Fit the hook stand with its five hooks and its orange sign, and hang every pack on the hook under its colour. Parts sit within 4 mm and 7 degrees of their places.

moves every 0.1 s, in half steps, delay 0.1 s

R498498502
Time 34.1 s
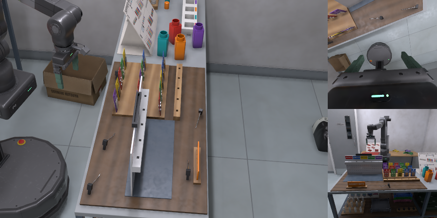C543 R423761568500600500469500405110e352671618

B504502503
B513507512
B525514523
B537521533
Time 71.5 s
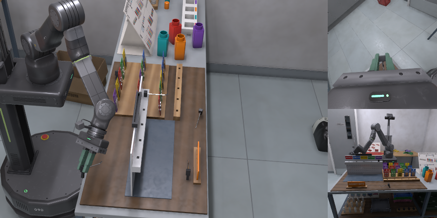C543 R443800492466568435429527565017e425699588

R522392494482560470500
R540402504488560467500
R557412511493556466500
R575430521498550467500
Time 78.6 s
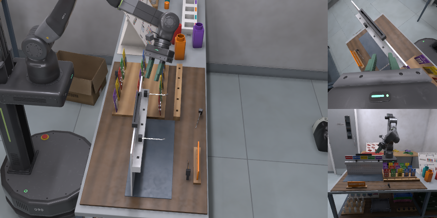C543 R500772590479577440411511545034e434684643

R462514596505426526500
R457520593505426527500
R453524591505426527500
R451530590504428529500
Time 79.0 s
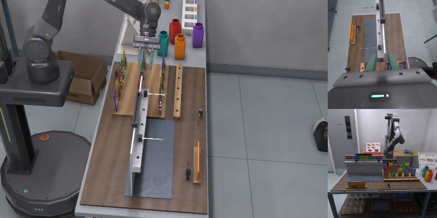C543 R492776611499576436401490489034e419677652

R446534587504428529500
R442538584504430529500
R439540580505432527500
R438542577505434527500
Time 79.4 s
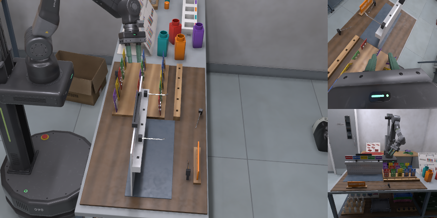C543 R480785630516579441425471441034e407673657

R434544576505434527500
R432546574505436526500
R432546572505440524500
R436548573504448521500
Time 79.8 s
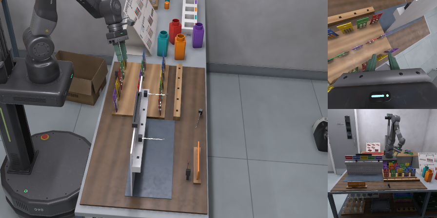C543 R465794646526585454468462413034e399671659

R448556577503464515500
R461562582504478511500
R472566586503488507500
R481566584504494503500
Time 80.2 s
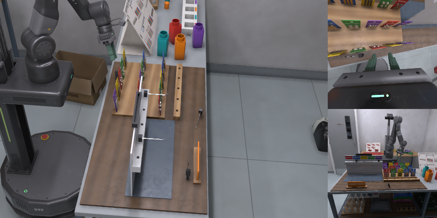C543 R456807664528587460491461408034e404674671

R484562578502498502500
R489552567
R492538549502500500500
R496524530
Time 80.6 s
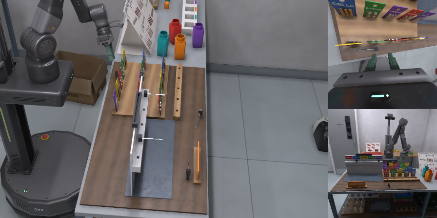C543 R453819678528588461492461408034e411681687

R497514516
R498508510
hold
hold
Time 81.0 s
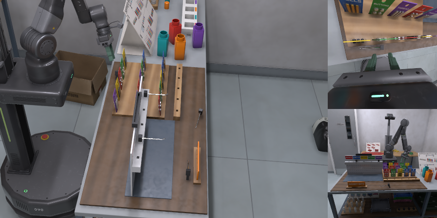C543 R452821681528588461492462408034e411683690

hold
R500500498
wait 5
R499500496
R499500494
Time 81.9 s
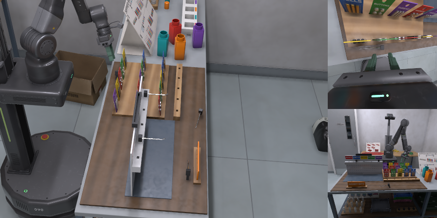C543 R452821681528588461492462408034e412683690

hold
R500498498
hold
R501504496
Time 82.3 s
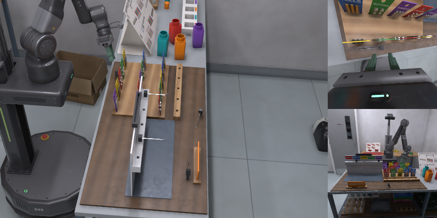C543 R453821681528588461492462408034e412683690

R508518491500504498500
R513528486
R515534485502504500500
R514534482
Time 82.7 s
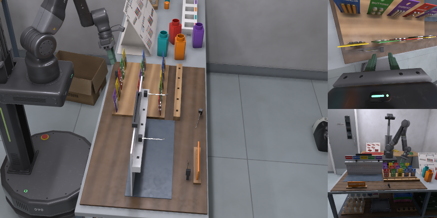C543 R455826678527588461490462408034e419687692

R509532484
R507528485
R507524487
R506520489
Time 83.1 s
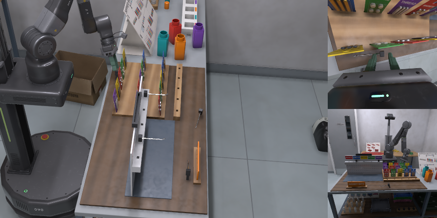C543 R457833675527588461489463408034e427692693

hold
hold
hold
R498500498500500498473
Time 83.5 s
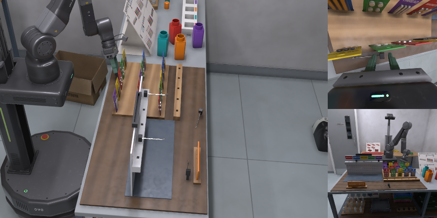C543 R458834675527588461489463408034e429693693

hold
R498500498500500500500
hold
R500498500
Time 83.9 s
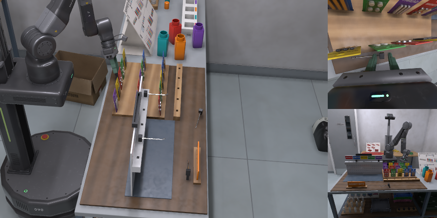C543 R458834675527588461489463408013e429693693

hold
hold
hold
R495476503
R493450507
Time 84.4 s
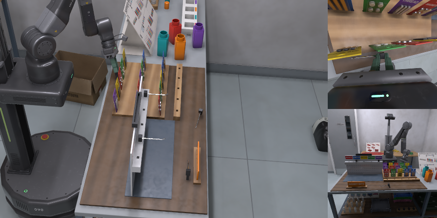C543 R458834675527588461489463408013e427692692

R489424504
R488410498500502500500
R490398488500504500500
R496394481
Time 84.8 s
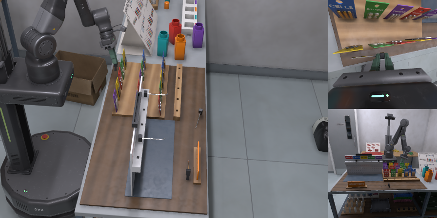C543 R456817676527588462489463408013e409678681

R507394477498504500500
R518396473
R537402469498504502500
R557416462
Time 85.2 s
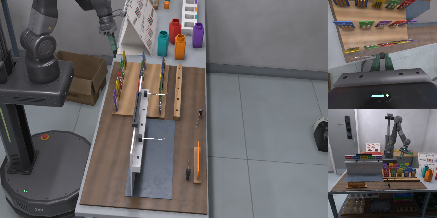C543 R458794671526588461487463408013e393670663

R577442460498504500500
R594466460
R604492460
R606512460498502498500
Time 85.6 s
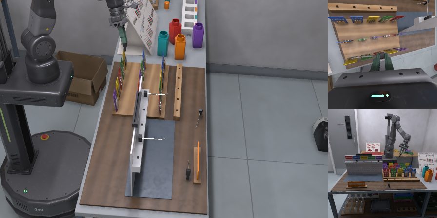C543 R475783663524589461485463408013e399671661

R604526462498504498500
R601536463
R597546464498502498500
R595554466498502498500
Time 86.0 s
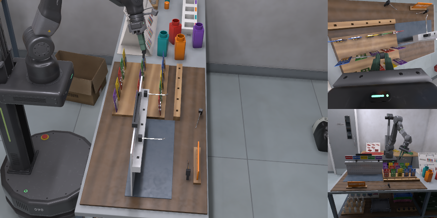C543 R497789655524589460483463409013e419678664

R591560465
R588564467498502500500
R586566468
R584568470500502498500
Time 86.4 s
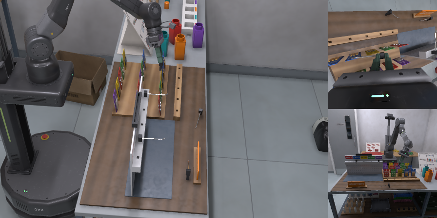C543 R516802648522588459482462409013e439690666

R582570470500504498500
R584570470
R584572470498502498500
R580570469
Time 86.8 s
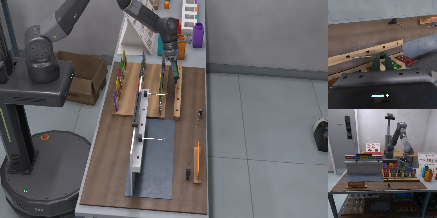C543 R535816642522588459480462409013e456705664

R571560473500502498500
R558550477
R538534483
R523520488
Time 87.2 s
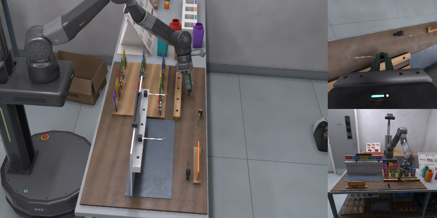C543 R549829637522588458479463410013e466719663

R511510494
R505506497
R502502498
hold
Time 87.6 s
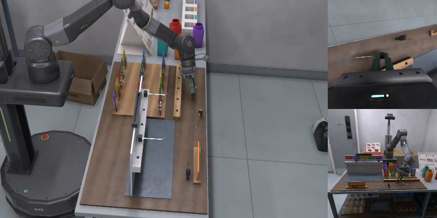C543 R552831636522588458479463410013e468721662

R498500500500502500500
hold
hold
hold
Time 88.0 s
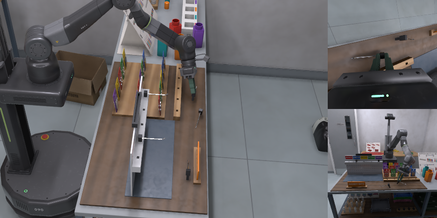C543 R552831636522588458478463410013e468721662

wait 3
R496496499
hold
R498498500
hold
R498500500
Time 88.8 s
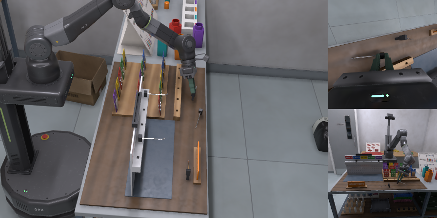C543 R551831636522588458478463410013e468721662

R498504500
R498512502498498500500
R498514502
R498514500498500500519
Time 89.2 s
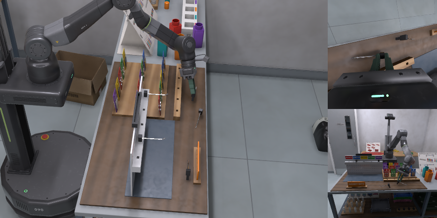C543 R551833636522588458479462410013e469723663

R498508500
hold
hold
hold
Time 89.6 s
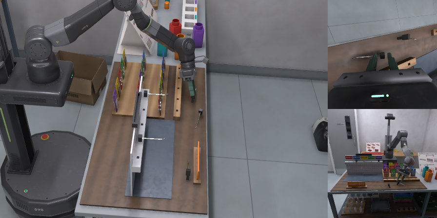C543 R551834637522588457478461410032e469723663

hold
R493480507500500500504
R489462516500504498508
R492458521498522491500
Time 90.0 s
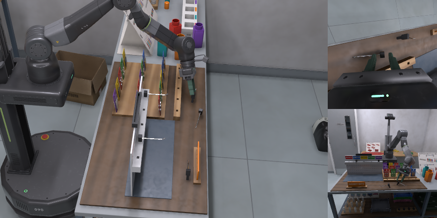C543 R550831638522587457477461411040e467721664

R498466518495544483500
R504480513493560476500
R507490506493566472500
R507496504492568470500
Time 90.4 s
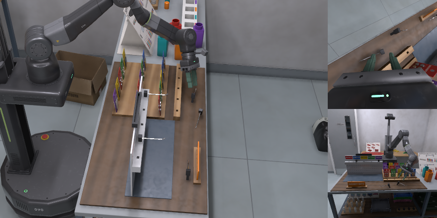C543 R551826641516582445438465430040e468724669

R505496505492570470500
R505496507491570472500
R505496507491568472500
R505498507491566472500
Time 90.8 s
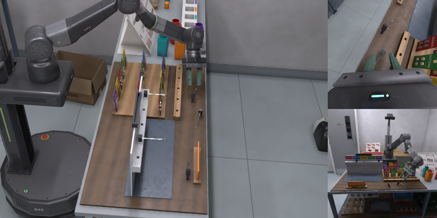C543 R553825643501576435406479474040e473735673

R505496507493564472500
R503498507495554476500
R501498504495540483500
R500498502496526489500
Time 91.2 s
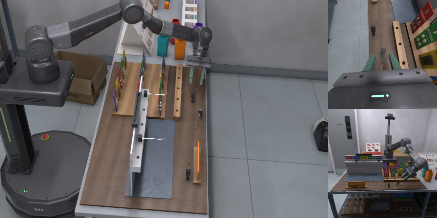C543 R554825645487574434401496515040e477747674

R500496500497516493500
R498498500499508496500
R498498500500504498500
R498498500500502500500
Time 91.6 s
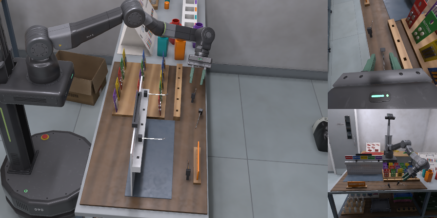C543 R554825645485574435403500523040e477750674

hold
hold
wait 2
R493514484
R487530471
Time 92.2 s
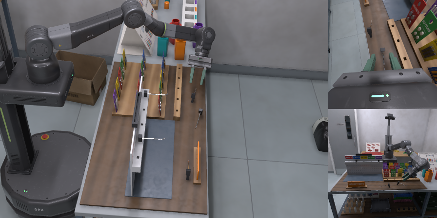C543 R554825645484574434403500523040e478751674

R485536462500498498500
R487536463
R491532465
R493528474
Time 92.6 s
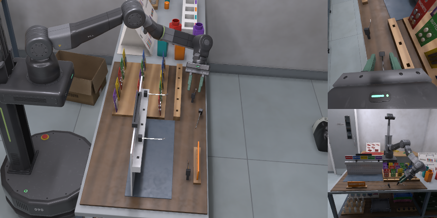C543 R551834637485574434403501522040e478750670

R495514487
hold
R498498498
R498498498500500500469
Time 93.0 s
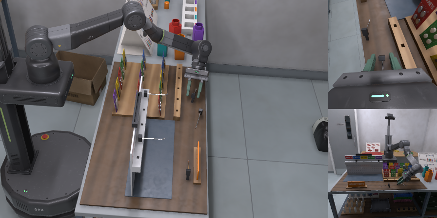C543 R551836635485574434403501522040e479750669

hold
R498498500
hold
hold
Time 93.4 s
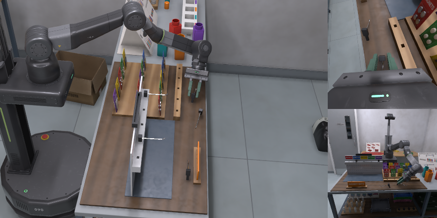C543 R551836634485574434403501522017e479751669

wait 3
R498474500
R493448496502504500500
R477426483503514496500
R459418469505524495500
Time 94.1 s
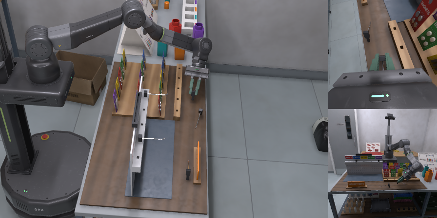C543 R550829634484574435403501525017e477743668

R447412459506530493500
R442414456506534491500
R438418453508536491500
R438420451507536493500
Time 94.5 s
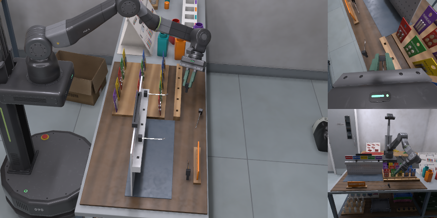C543 R539811625475578443411505546017e470723659

R439422447506534493500
R440424443506532493500
R440426441506530493500
R441432437506530493500
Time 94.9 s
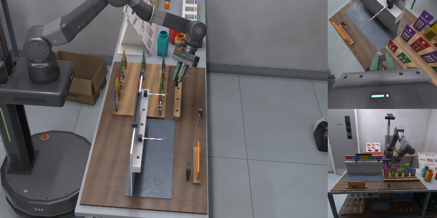C543 R526795614467583455426507567017e460708650

R443440429505528495500
R442452423505528495500
R441470419506534493500
R440486414508542491500
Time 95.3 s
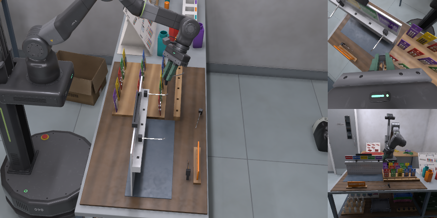C543 R513783598462586466443507582017e452699639

R442504413511548488500
R444516415511554486500
R448522424509554487500
R456524436508548489500
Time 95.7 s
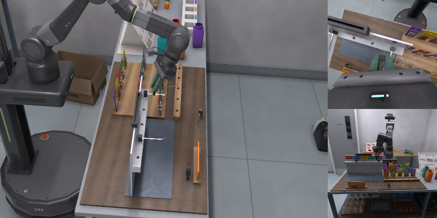C543 R501785579462592488478504598017e447697624

R468520455506534491500
R481512472503522495500
R489506485501514496500
R493504493500508498500
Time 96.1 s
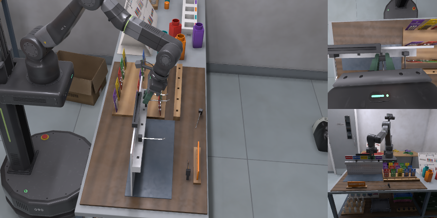C543 R495789570465594500502500600017e445698617

hold
hold
R498498502
hold
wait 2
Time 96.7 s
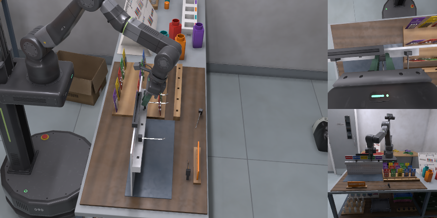C543 R495789569466594501504500600017e445698617

hold
R497498504
hold
R497498504
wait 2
R497500504
R495504503
R493508503
R491508502
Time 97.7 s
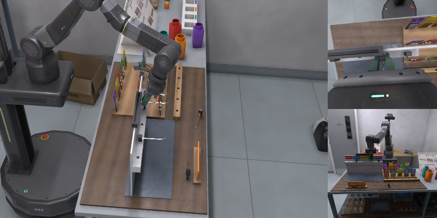C543 R494790569466594501504500600017e445698617

R493508503
R496508501500502500500
R498510502
R498512502
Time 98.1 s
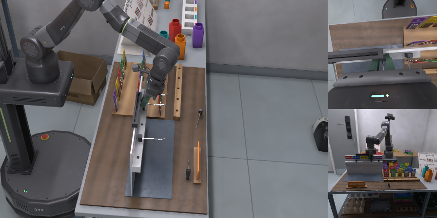C543 R494792569466594502505500600017e445698616

R497510504
R497510504
R497510504
R498510502
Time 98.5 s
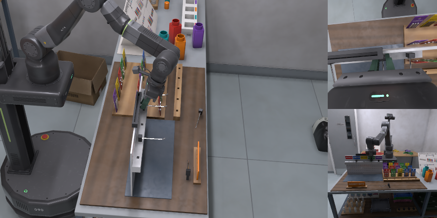C543 R494795569466594501505500600017e446699616

R498510502
R497510504
hold
hold
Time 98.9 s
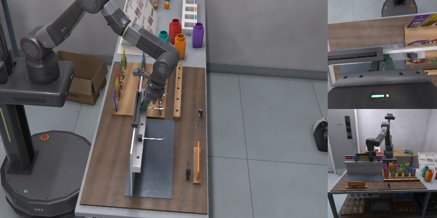C543 R494797569466594502505500600017e446700616

R498498502
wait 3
R498498502500500500513
R498500502
R497500504
hold
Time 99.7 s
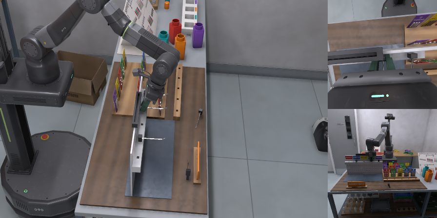C543 R493797570465594502505500600030e446700616

hold
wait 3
R500496502500500500504
R510478500
R524458503500496500510
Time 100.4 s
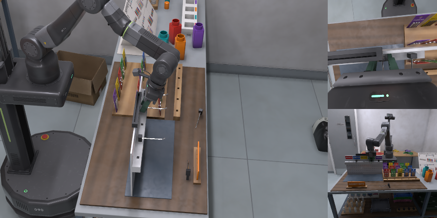C543 R495796569465594502505500600034e447700616

R541450518500482500500
R554452537498464502500
R555466562495446505500
R547480581495432505500
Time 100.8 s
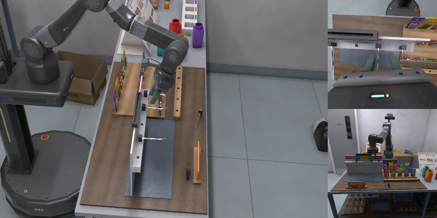C543 R505786577464593492480501598040e450700623

R524488595495428505500
R496492599497432505500
R468498596497442504500
R449506590497454504500
